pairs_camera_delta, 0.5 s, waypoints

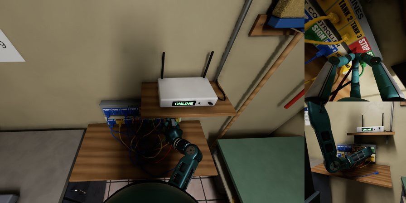R 107 99 758, -4 -67 74, 87 -39 -31, 1, tips 0 -10 153, 8 5 154, -6 4 153. Base. Camera 1678, 0 -68 -73

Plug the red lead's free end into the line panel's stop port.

position x=+1 y=+15 z=-16 rotation rx=+0.0 ry=+0.0 rz=+0.0 grip=+29 thumb thumb_x=+0 thumb_y=-13 thumb_z=-1 index index_x=+11 index_y=+6 index_z=-1 middle middle_x=-16 middle_y=+9 middle_z=-1 | base forward=+0 left=+0 turn_left=+0.0
